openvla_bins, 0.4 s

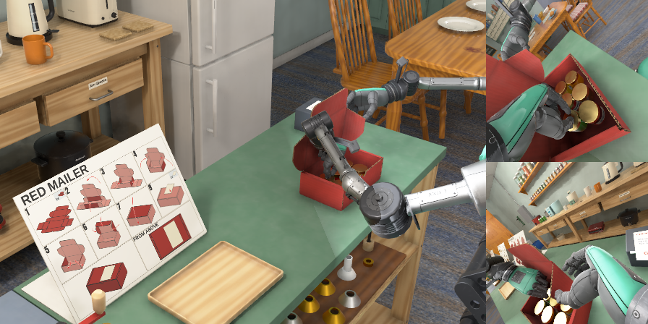R 320 -134 1868, -45 71 -54, -88 -25 40, 39, tips 15 14 124, 21 68 126, 4 68 125, -13 68 121, -28 70 109. L 241 32 1788, -10 82 56, -60 40 -69, 0, tips 14 -37 122, 17 -57 123, 7 -43 71, -10 -41 62, -21 -39 57. Base. Camera 1805, 1 -86 -50

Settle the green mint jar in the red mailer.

156 123 131 158 121 112 61 128 132 128 128 128 128 128 124 128 128 124 128 128 123 128 136 111 110 132 119 128 98 129 137 128 128 125 128 127 128 130 128 128 131 129 128 129 128 128 128
